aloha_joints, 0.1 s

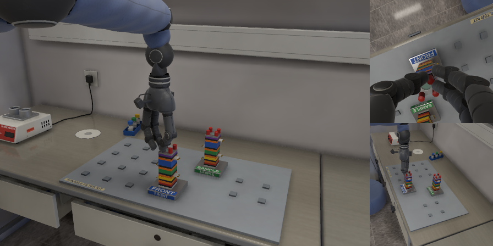R joints 131 75 -133 114 -82 8 36, 600 -573 179, 0 1 -100, 1 100 1, 4, tips 0 -16 177, 15 9 177, -15 11 179. Torso joints 672. Base. Camera 77 -1228 552, 65 68 -34, 73 -68 2
[2.280, 1.303, -2.330, 1.982, -1.431, 0.136, 0.632, 0.03, 0.000, -0.016, 0.177, 0.015, 0.009, 0.177, -0.015, 0.011, 0.179, 0.672, 0.000, 0.000, 0.000]

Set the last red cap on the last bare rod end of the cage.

[2.277, 1.303, -2.330, 1.983, -1.428, 0.135, 0.633, 0.04, 0.000, -0.018, 0.177, 0.015, 0.011, 0.177, -0.015, 0.013, 0.179, 0.672, 0.000, 0.000, 0.000]
